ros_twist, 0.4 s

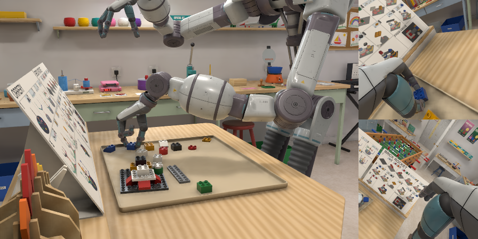R 650 -300 427, 0 0 -100, 100 0 0, 119, tips 21 -14 152, 30 130 154, 6 130 155. L 701 -32 30, 0 0 -100, -79 62 0, 11, tips 21 -37 152, 24 -82 154, 9 -54 84. Camera 1064 1140 390, -42 -88 -22, -90 43 -1

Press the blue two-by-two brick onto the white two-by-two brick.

right_twist: {linear: {x: 0.000, y: 0.000, z: 0.000}, angular: {x: 0.00, y: 0.00, z: 0.00}}
right_gripper: {position: 0.119}
right_thumb: {thumb_x: 0.000, thumb_y: 0.000, thumb_z: 0.000}
right_index: {index_x: 0.000, index_y: 0.000, index_z: 0.000}
right_middle: {middle_x: 0.000, middle_y: 0.000, middle_z: 0.000}
left_twist: {linear: {x: 0.000, y: 0.008, z: 0.031}, angular: {x: 0.00, y: 0.00, z: 0.01}}
left_gripper: {position: 0.000}
left_thumb: {thumb_x: 0.002, thumb_y: -0.001, thumb_z: 0.003}
left_index: {index_x: 0.000, index_y: 0.000, index_z: 0.000}
left_middle: {middle_x: 0.000, middle_y: -0.003, middle_z: -0.011}
